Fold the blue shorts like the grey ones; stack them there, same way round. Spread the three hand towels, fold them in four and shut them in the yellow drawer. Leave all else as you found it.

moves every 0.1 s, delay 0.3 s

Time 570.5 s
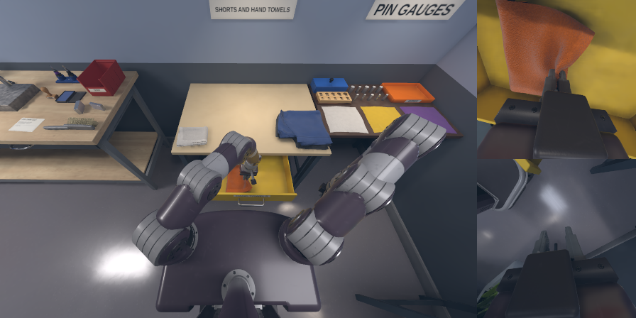C558 R606697315500600497556502583035e602569313 L512718356487599500599513501008e500601329 E500558

L479482499500500498500
L479483499500500498500
L478484499500500498500
L477486499500500498500
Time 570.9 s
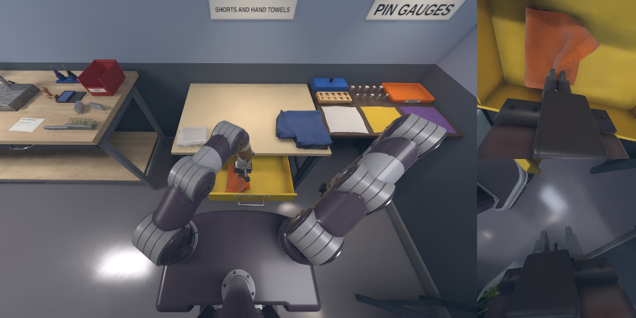C558 R606697315500600497556502583035e602569313 L504710356490599500599510501008e495591330 E500558

L476490499500500497500
L475494499500500497500
L474498499500500497500
L475499500500500497490
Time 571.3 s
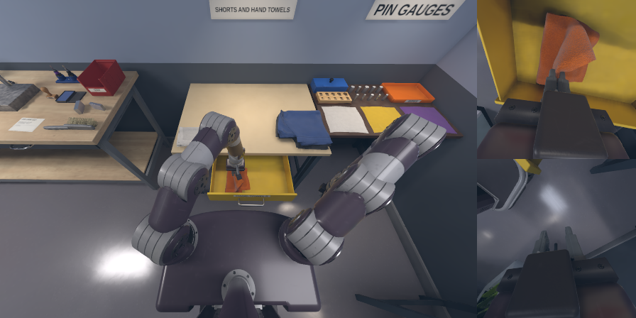C558 R606697315500600497556502583035e602569313 L495704356494600500600506500006e487583331 E500558

L478499499500500497500
L483499499
L490499500
hold
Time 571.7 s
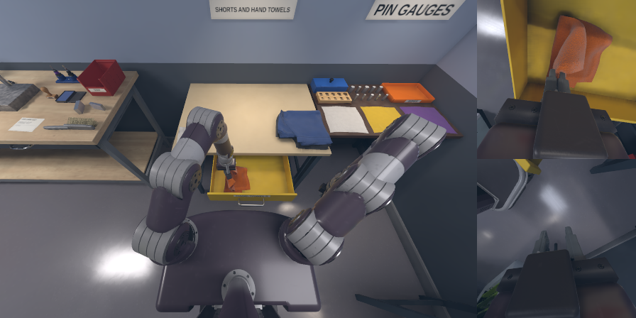C558 R606697315500600497556502583035e602569313 L485703356499600500600501500005e479580333 E500558

hold
L500500499
hold
L499499499500500499500
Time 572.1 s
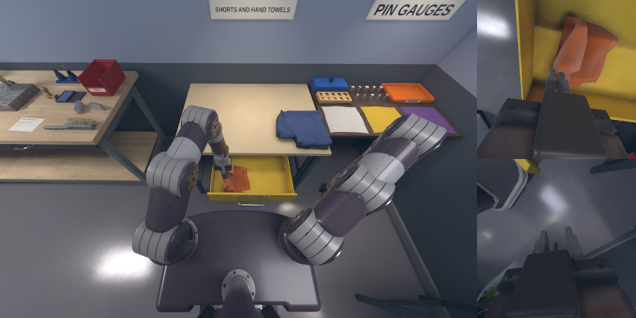C558 R607697315500600497556502583035e602569313 L482703356499600500600501500005e475580334 E500558

hold
hold
hold
hold
